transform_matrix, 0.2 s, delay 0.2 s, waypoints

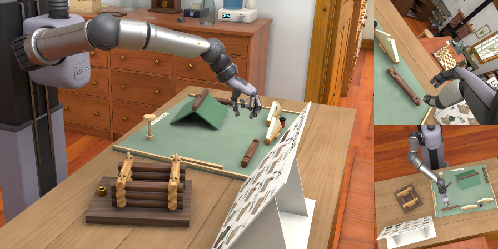R 665 -8 153, 1 0 -100, 100 10 1, 28, tips 13 19 104, 20 59 106, 5 59 105, -9 34 55. Base. Camera 975 -1259 643, -34 86 -38, 93 37 2
matrix: -0.098 0.995 0.013 0.665 0.995 0.098 -0.004 -0.008 -0.005 0.013 -1.000 0.153; gripper: 0.028; thumb: 0.013 0.019 0.104; index: 0.020 0.059 0.106; middle: 0.005 0.059 0.105; ring: -0.009 0.034 0.055
base: 0.000 0.000 0.000

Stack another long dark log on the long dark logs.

matrix: -0.114 0.993 0.029 0.684 0.993 0.114 0.000 0.023 -0.003 0.029 -1.000 0.102; thumb: 0.012 0.020 0.104; middle: 0.005 0.059 0.106; ring: -0.009 0.034 0.054
